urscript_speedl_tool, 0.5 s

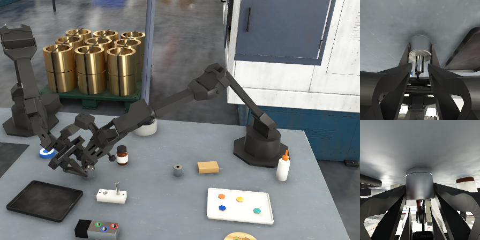R -278 695 919, 78 56 -28, 34 0 94, 39. L -282 659 920, -61 76 21, -34 -1 -94, 26. Camera 724, 1 48 88, 100 -3 0

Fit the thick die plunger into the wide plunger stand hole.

speedl(in_tool([0.000, -0.001, 0.000, 0.00, 0.00, 0.00]), a=5) # right
rq_move(143) # right
speedl(in_tool([-0.004, -0.001, 0.003, 0.01, 0.02, 0.00]), a=5) # left
rq_move(247) # left
